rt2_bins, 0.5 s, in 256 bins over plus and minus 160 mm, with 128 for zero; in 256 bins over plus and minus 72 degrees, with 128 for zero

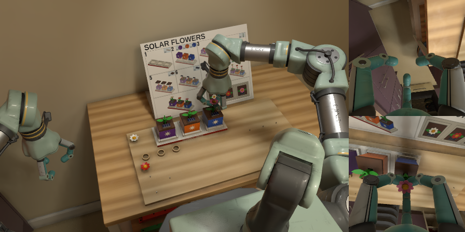R 561 -156 112, 3 0 -100, -36 -93 -1, 5, tips 0 -14 131, 8 4 131, -8 4 131. L 447 387 146, 0 -1 -100, 30 -95 1, 42, tips 0 29 133, 25 -14 133, -25 -14 133. Base. Camera -115 177 847, 66 -18 -73, -29 -96 -3

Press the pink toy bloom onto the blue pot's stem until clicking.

0 128 128 121 128 128 129 255 128 128 128 128 128 128 128 128 128 128 128 128 128 128 128 180 128 128 128 128 128 128 128 128 128 128 128 128
